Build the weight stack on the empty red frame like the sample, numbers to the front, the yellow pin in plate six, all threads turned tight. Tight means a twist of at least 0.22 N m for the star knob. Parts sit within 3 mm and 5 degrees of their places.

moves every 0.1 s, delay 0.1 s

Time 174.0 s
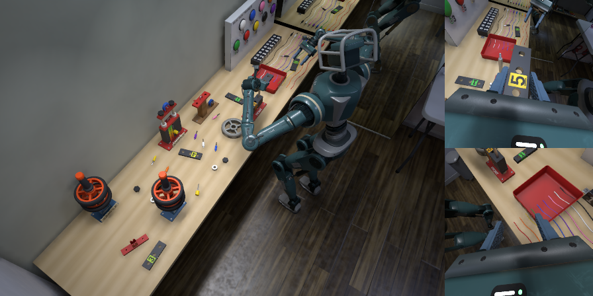C554 R623833663442574465449500586066e725792655 L559805584545554571584500446044e535814480

hold
hold
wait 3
L500499501
hold
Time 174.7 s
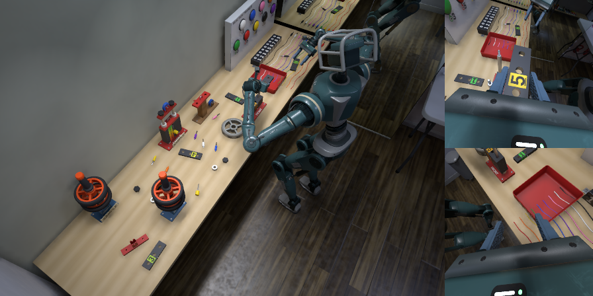C554 R623833663442574465449500586066e725792655 L559805583545554571584500446044e535813479

hold
hold
L497499504
L491500512501499499500
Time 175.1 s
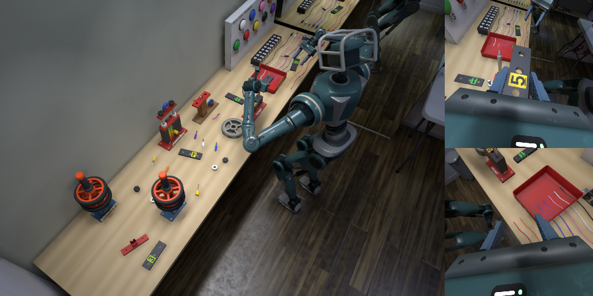C554 R623833663442574465449500586066e725792655 L559805584545554571584500446044e535813480

L486500519
L483501524
L484503523
L487508518
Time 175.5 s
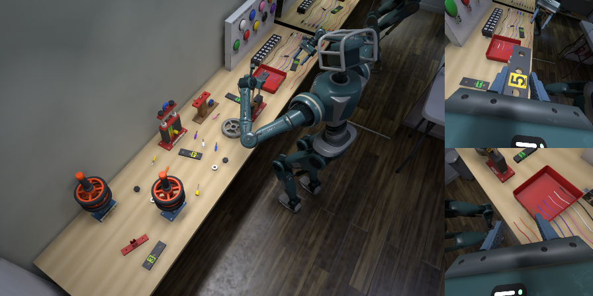C554 R622833663442574465449500586066e725792655 L551807593545553571585500447044e532817491

L492512511
L497516504
L499517501
L500515500
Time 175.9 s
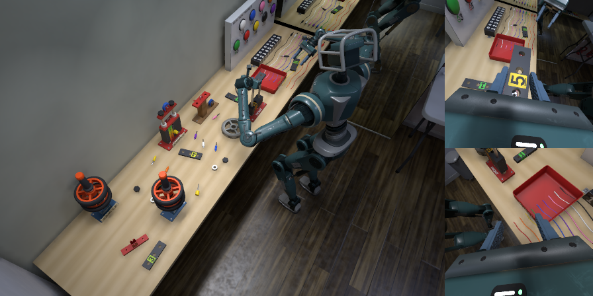C554 R622833663442574465449500586066e725792655 L549814596545553572585500447044e533820492

L500515499
L500518499
L500525500501500499500
L500534500
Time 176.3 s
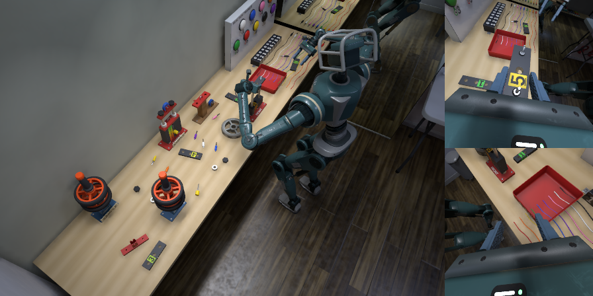C554 R623833663442574465449500586066e725792655 L549821596545553572585500447044e535822490

L500540500
L500541500
L500541500
L500538500
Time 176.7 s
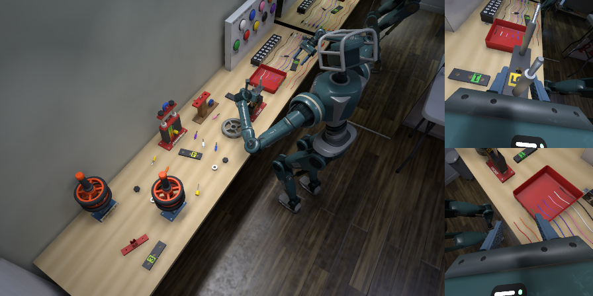C554 R623833663442574465449500586066e725792655 L549840596545553572585500447044e539828486

L500532500
L500521499
L500513499
L500509500501500499500
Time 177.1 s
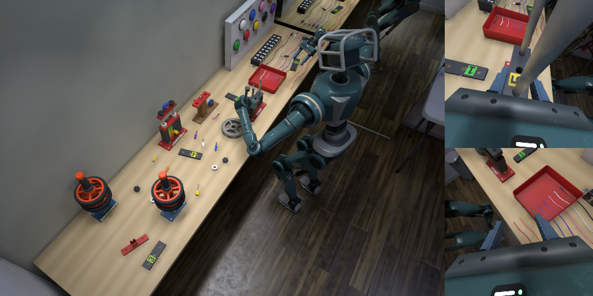C554 R622833663442574465449500586066e725792655 L549852596545553572585500447044e543832485

L500506500
hold
hold
hold
L500499500500500500518
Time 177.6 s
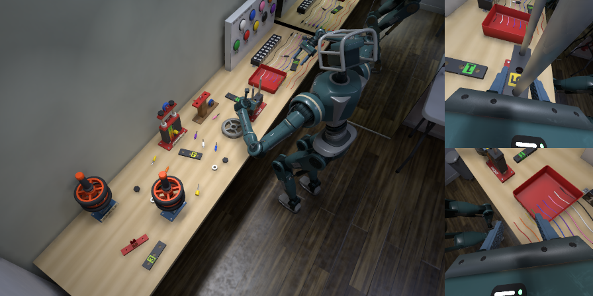C554 R623833663442574465449500586066e725792655 L549855596545552572585499447044e544834485

L500499500500500500522
hold
L500501499
hold
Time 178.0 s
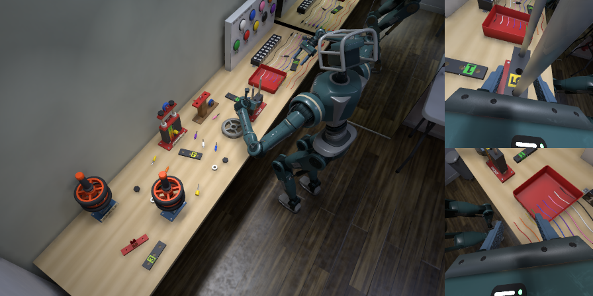C554 R623833663442574465449500586066e725792655 L549854596545552572585500447066e544834485

L499499498
L496494494
L493489489
L491485485
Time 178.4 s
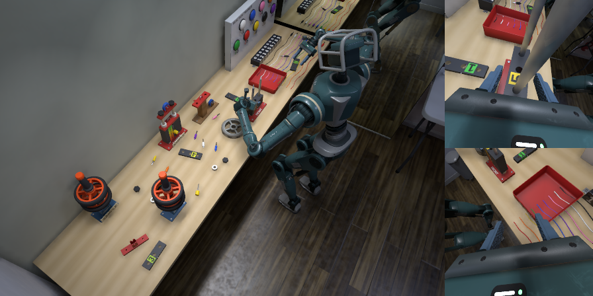C554 R623833663442574465449500586066e725792655 L547852594545552572585499447066e544832483

L488482482500499500500
L483482475500493500500
L480483470500486500500
L481488473500486500500e504460461
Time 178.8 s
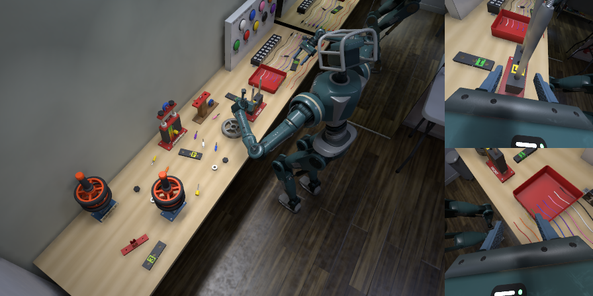C554 R623833663442574465449500586066e725792655 L540844583537553577590500457066e544821470

L483493478500488500500e503460470
L483496481500489500500e507470475
L484496480500489500500e513486479
L479498476500486500500e524510479
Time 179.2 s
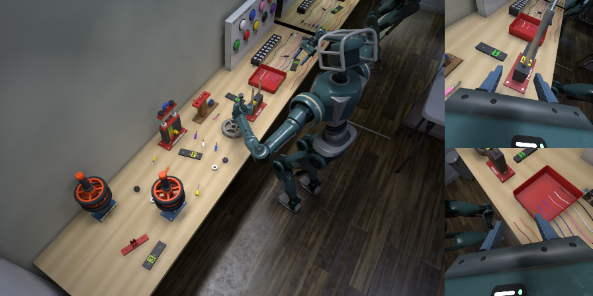C554 R623833663442574465449500586066e725792655 L533841573523553582596500473066e548808458

L469500469500480500500e535523477
L462502464499476500500
L457504463499474500500
L454506463499472500500
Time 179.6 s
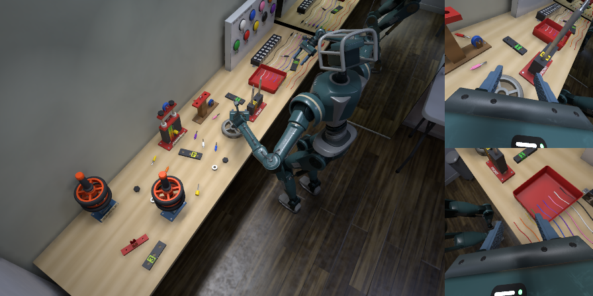C554 R623833663442574465449500586066e725792655 L518842558494553585600500507066e563817449

L453509464499471500500
L453510465500471500500
L453511466500472500500
L454512467499473500500e510520506
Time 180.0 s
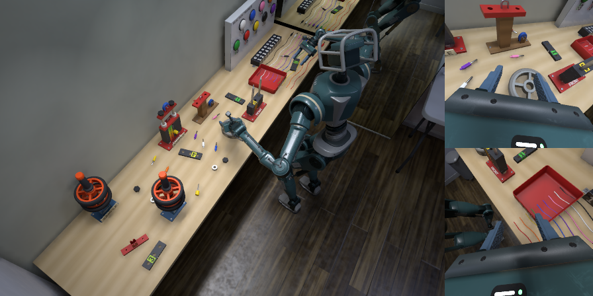C554 R623833663442574465449500586066e725792655 L497846542459553574588500548066e571820446

L458511470499476500500e514547523
L461511474499478500500e515564541
L460512475500477500500e509562553
L455514471500475500500e502552561
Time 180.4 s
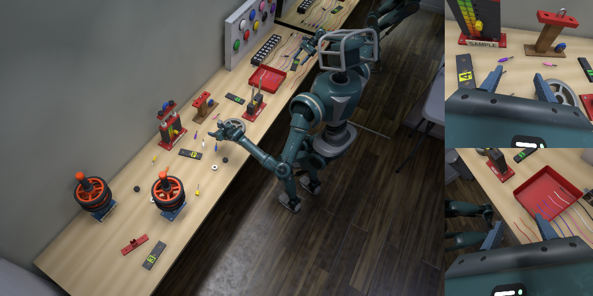C554 R623833663442574465449500586066e725792655 L479850529436553555565501576066e576843462

L452515468499474499500e494538563
L451515468499475499500e486524559
L455514472499480500500e482514551
L463511477499487500500e481506541
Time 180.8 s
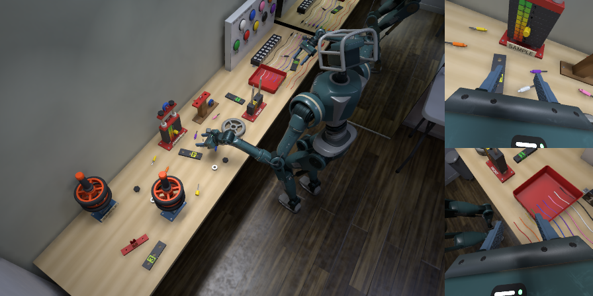C554 R623833663442574465449500586066e725792655 L459857515421554529535501594066e571855487

L472507483500492500500e483501531
L480504488e486498522
L488502493e491498513
Le497499506
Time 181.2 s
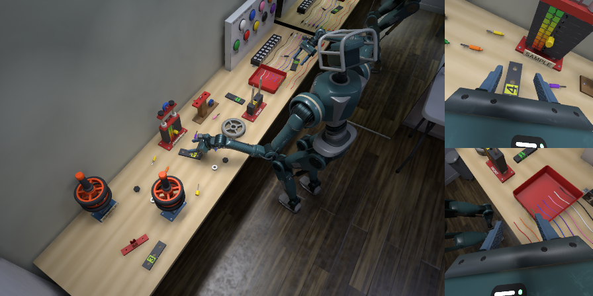C554 R623833663442574465449500586066e725792655 L450859509419555523528500596066e565855495

hold
hold
hold
hold
L500507500e501502508
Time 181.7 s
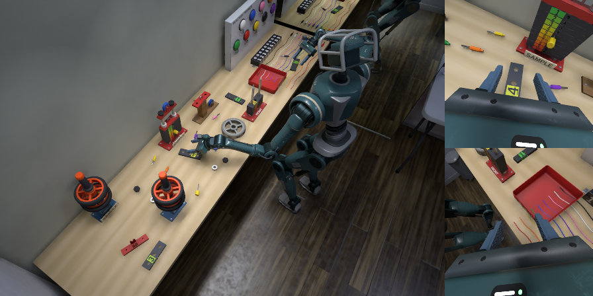C554 R623833663442574465449500586066e725792655 L450859509419554523528501596066e565855497

L500515499e503504516
L500523499501501500500e504505521
L500528499e505505516
L500527499
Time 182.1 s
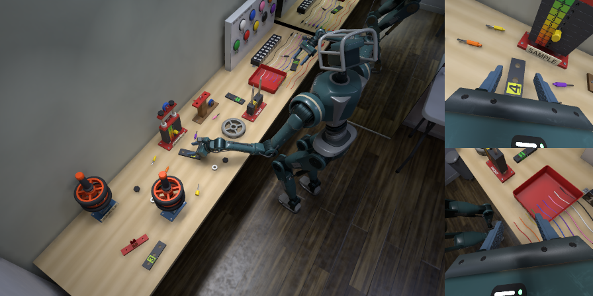C554 R623833663442574465449500586066e725792655 L450869508420554524529500596066e566857504

L500522499
L500517500
L500511500
L500505500
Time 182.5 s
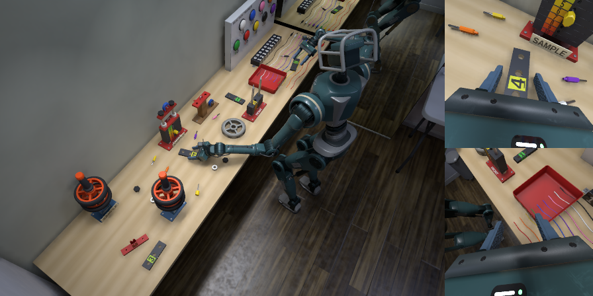C554 R623833663442574465449500586066e725792655 L450876508420554524529500596066e567858505

hold
hold
L500500500500500500463
L500501500
hold
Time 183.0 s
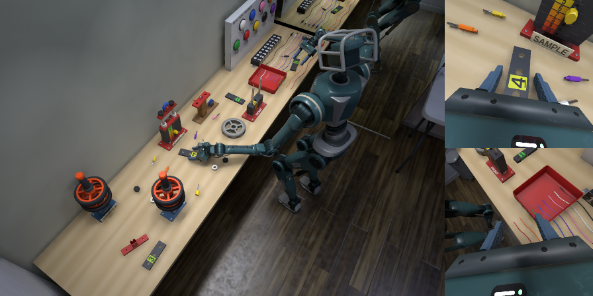C554 R623833663442574465449500586066e725792655 L450877508420554524529500596057e568858505

L500500500500500500460
L500500500500500500460
L500500500500500500490
L500500500500500500490
L500499500500500500490
L500492500
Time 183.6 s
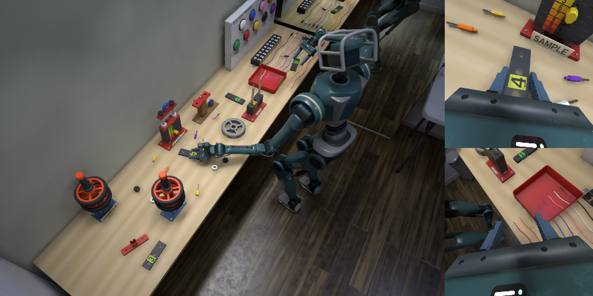C554 R623833663442574465449500586066e725792655 L450877508420554524529500596044e568858505

L501484500
L503474500500502501500
L509469501500505501500
L521467503501509501500e507502484
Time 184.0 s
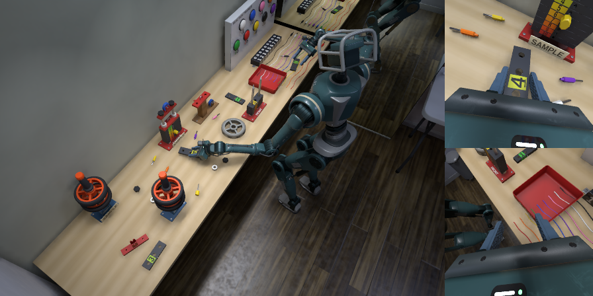C554 R622833663442574465449500586066e725792655 L451870508421555526531500595044e567857504

L532468505501513501500
L539468507500516501500
L542468509500518501500
L544469511501519501500
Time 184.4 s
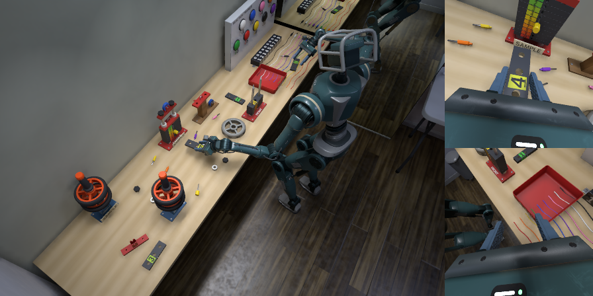C554 R622833663442574465449500586066e725792655 L465856511428555542550500587044e573859495

L545470512501519501500
L546471513500520501500e509498482
L547472514500521501500e506497482
L547473516500521500500e503497486
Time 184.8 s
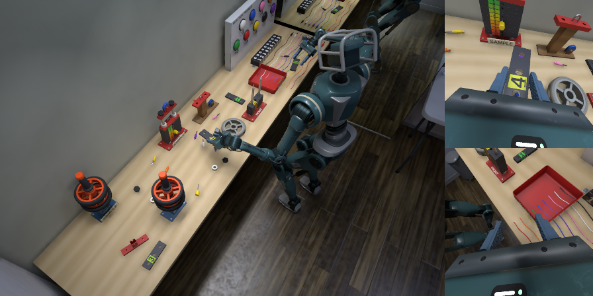C554 R622833663442574465449500586066e725792655 L483845516441554559571500571044e577859489

L547473518501522500500
L546473519501522501500e500493483
L546474520501522501500e500490475
L546475522500522500500e499485469
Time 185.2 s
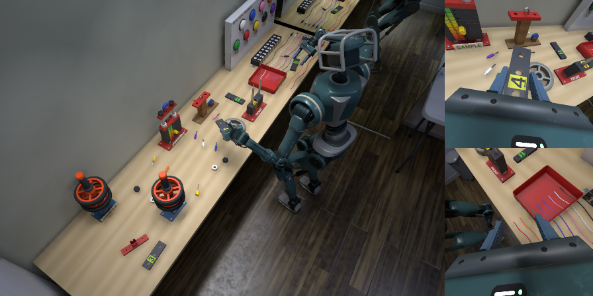C554 R622833663442574465449500586066e725792655 L506833526466554577591500541044e577855480

L545476525500522500500e496481466
L544476528501522500500e490483477
L542477529501521499500e485484485
L541478532501521500500e480481487
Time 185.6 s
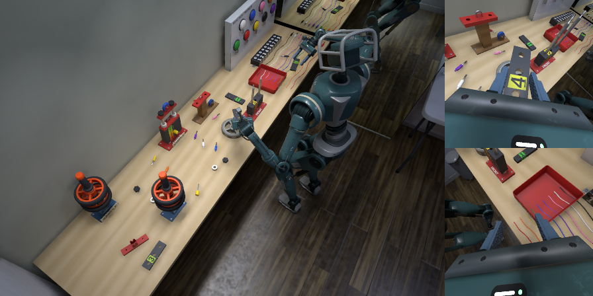C554 R623833663442574465449500586066e725792655 L525823537493555583600500509044e573847469

L539480533501521500500e475482494
L536480535501520499500
L534481538501520499500
L532482540502519500500
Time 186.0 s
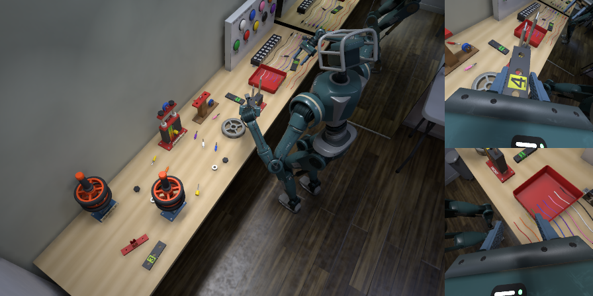C554 R623833663442574465449500586066e725792655 L542815553519555581597499478044e560838468

L530482541502518500500
L527484541501516499500e461474522
L524486540501514499500e465478530
L519487536502509500500
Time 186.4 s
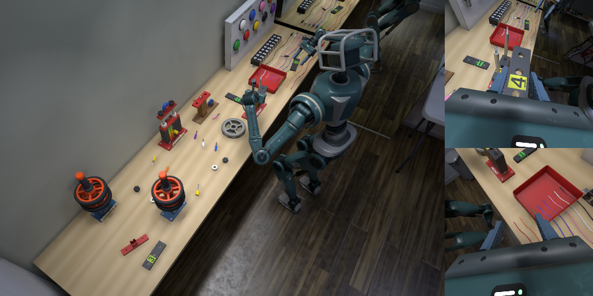C554 R623833663442574466449500586066e725792655 L555809571540555573588499453044e543827477

L514489531502504500500
L509491523
L505494515501500499500
L503496508
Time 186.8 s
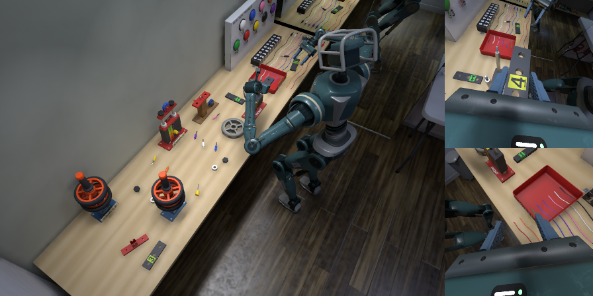C554 R622833663442574465449500586066e725792655 L560806583544555571585499447044e537824487

L501497503
hold
hold
L499498501
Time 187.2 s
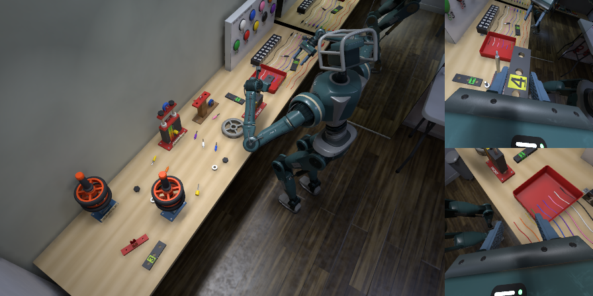C554 R622833663442574465449500586066e725792655 L561805584545555571585499447044e537824488

L494499508
L488500515501501500500
L483501520
L481501522502500500500
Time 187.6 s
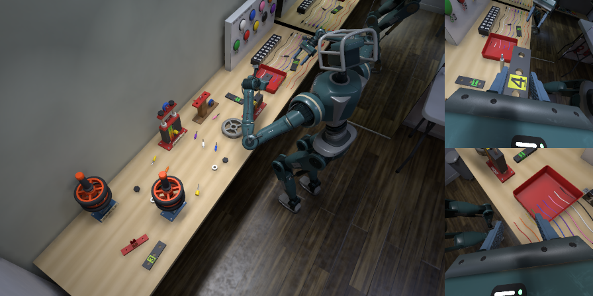C554 R623833663442574465449500586066e725792655 L557806589545554571584500446044e536824492

L482504521
L485507518
L491512510
L498517502
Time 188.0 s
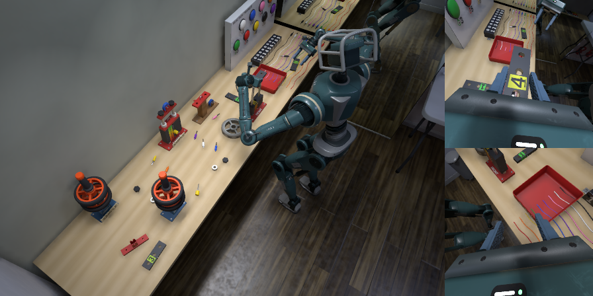C554 R622833663442574465449500586066e725792655 L549810597545554571584500446044e535826500

L500517499
L500513500
L500514500
L500518499
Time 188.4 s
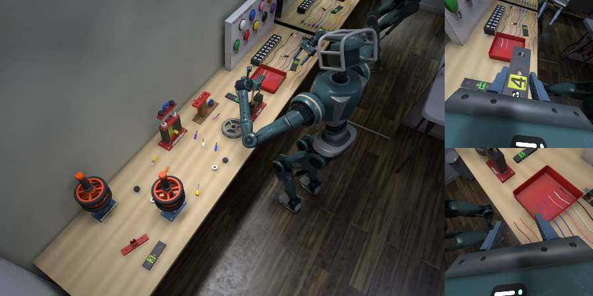C554 R623833663442574465449500586066e725792655 L550817597545554571584500447044e537829497

L500526499
L500534500
L500540500
L500541500
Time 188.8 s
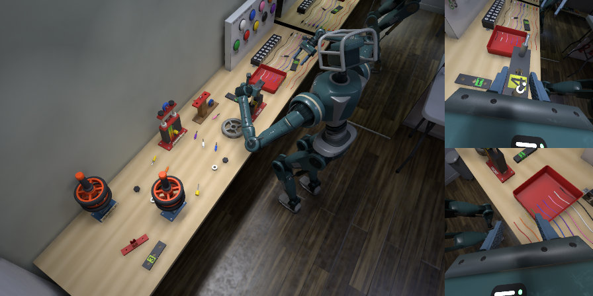C554 R623833663442574465449500586066e725792655 L550832597545554572585501447044e542834492

L500539500
L500535500501500499500
L500525500
L500516500
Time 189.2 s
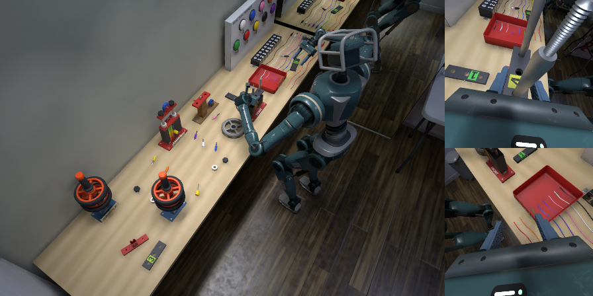C554 R622833663442574465449500586066e725792655 L550848597545553572584500446044e547839489

L500510499
L500507499
L501503500
L501500500
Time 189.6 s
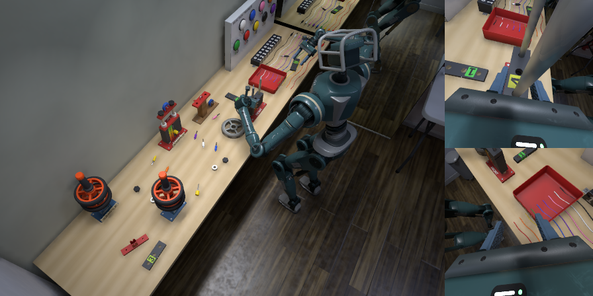C554 R622833663442574465449500586066e725792655 L550851597545553572585500447044e549840489

hold
hold
L500499499501500500518
L500499499501500500522
hold
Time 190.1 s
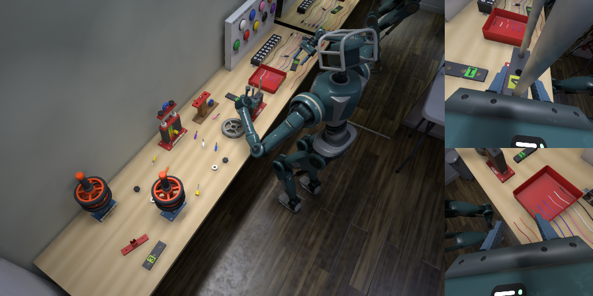C554 R623833663442574465449500586066e725792655 L550851597545552572585501447055e549840488

hold
hold
R500500501500501500500 L499499499
R500503504500505500500 L496494495
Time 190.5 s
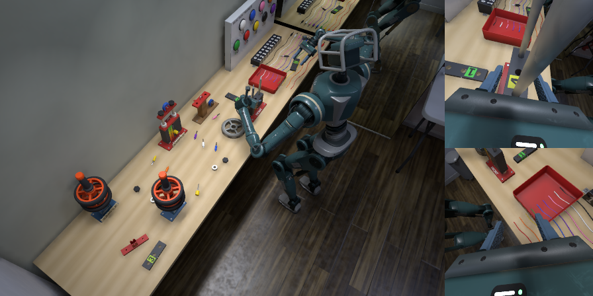C554 R623833664442574466450500586066e725792655 L550851597545552572585501447066e549840488

R500506507500509501500 L493489489
R500509511499515502500 L491485485
R501512516499521502500 L488482481500499499500
R501514519499526502500 L483484474501496499500
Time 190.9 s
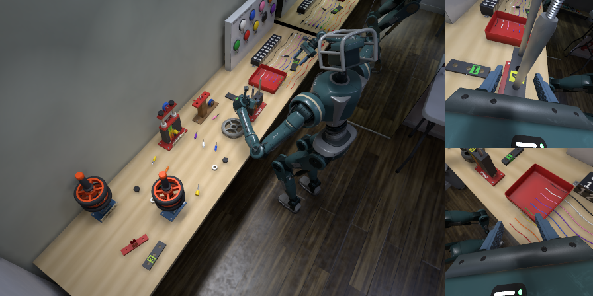C554 R623837669434572479470500595066e729792652 L545845590545552573585500447066e547836483

R502515520499528503500 L479488466501494499500
R502514520500529503500 L477491459502491499500
R503514519500529502500 L476493454503489498500e524491458
R503513518500528503500 L478494452503489498500e531499464
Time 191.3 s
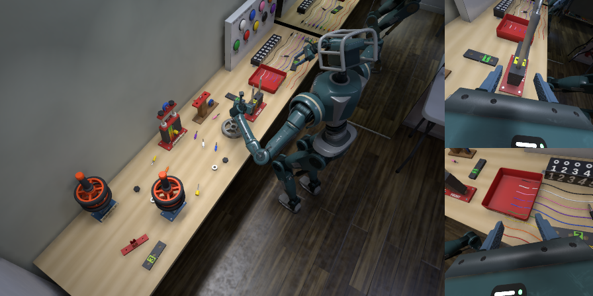C554 R623842676429570505508500600066e733791650 L537840575537550578590501457066e550831470

R504513517501527503500 L481495453503489499500e535505472
R504513518501528503500 L482497452502488499500
R505512518501528503500 L483498450502488499500
R506511519502529502500 L484499448502487499500
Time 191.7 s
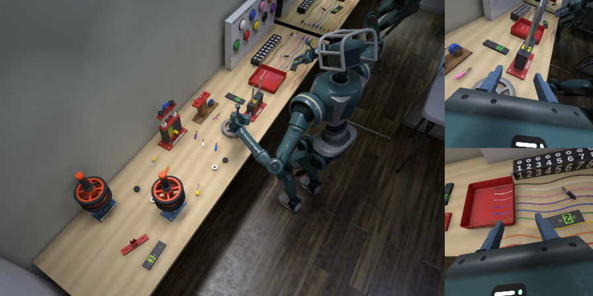C554 R625849684435566538551501586066e732793650 L528838551521545586597501476066e570833455

R506510521502530502500 L486500446501487500500
R506508521502530503500 L487502445501487500500
R508508521503530503500 L488505445501487499500
R508508520503530502500e474515513 L490509444500486499500
